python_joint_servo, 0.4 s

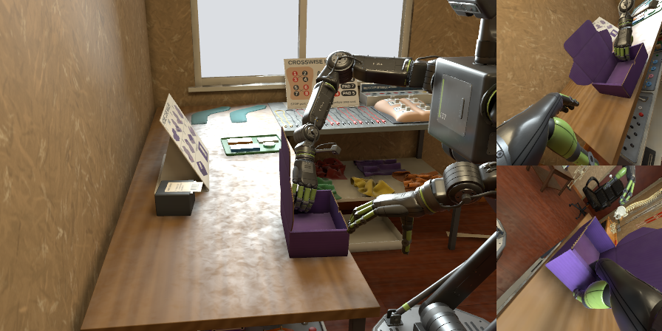R joints 96 29 -132 89 -43 19 107, 502 -74 795, 22 0 -98, 0 100 0, 5, tips 15 47 123, 21 67 125, 4 67 124, -12 67 121, -27 68 109. L joints 108 96 -120 115 106 -31 -29, 422 361 920, 21 -14 -97, -79 56 -25, 96, tips 15 13 123, 21 -105 124, 4 -106 125, -13 -107 121, -28 -104 102. Torso joints 393. Base. Camera 785 1264 1447, -8 -93 -36, -100 9 -2
right.servo_j([1.680, 0.507, -2.297, 1.552, -0.745, 0.325, 1.861])
right.gripper.move(0.005)
right.move_thumb(0.015, 0.047, 0.123)
right.move_index(0.021, 0.067, 0.125)
right.move_middle(0.004, 0.067, 0.124)
right.move_ring(-0.012, 0.067, 0.121)
right.move_little(-0.027, 0.068, 0.109)
left.servo_j([1.888, 1.674, -2.092, 2.009, 1.844, -0.547, -0.512])
left.gripper.move(0.096)
left.move_thumb(0.015, 0.013, 0.123)
left.move_index(0.021, -0.105, 0.124)
left.move_middle(0.004, -0.106, 0.125)
left.move_ring(-0.013, -0.107, 0.121)
left.move_little(-0.028, -0.104, 0.102)
torso.move(0.393)
base.move(0.000, 0.000, 0.000)

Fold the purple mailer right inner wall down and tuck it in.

right.gripper.move(0.000)
right.move_thumb(0.016, 0.055, 0.120)
right.move_index(0.021, 0.061, 0.124)
right.move_middle(0.004, 0.065, 0.124)
right.move_ring(-0.012, 0.065, 0.120)
left.move_thumb(0.014, 0.013, 0.123)
left.move_index(0.021, -0.105, 0.125)
left.move_ring(-0.013, -0.106, 0.121)
left.move_little(-0.028, -0.104, 0.103)
base.move(0.020, -0.106, 0.000)
